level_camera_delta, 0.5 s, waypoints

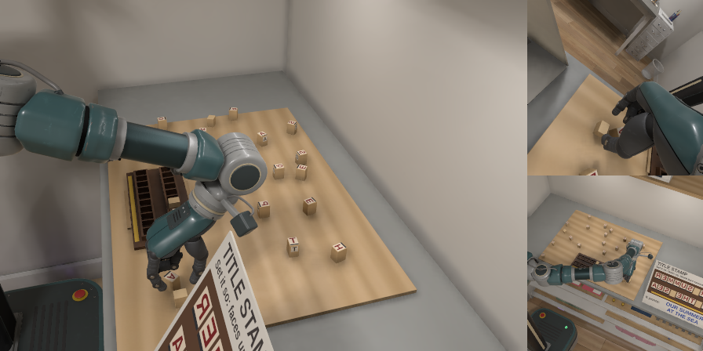R -128 579 525, -1 100 0, -95 -1 -30, 21, tips 15 22 124, 15 72 126, 6 43 74, -10 40 66, -22 39 59. Base. Camera 643, 1 58 82, 100 -1 0

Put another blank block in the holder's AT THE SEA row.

R502524500500497500492t500505500i500494500m501500499r500500500l501500499 B500499500
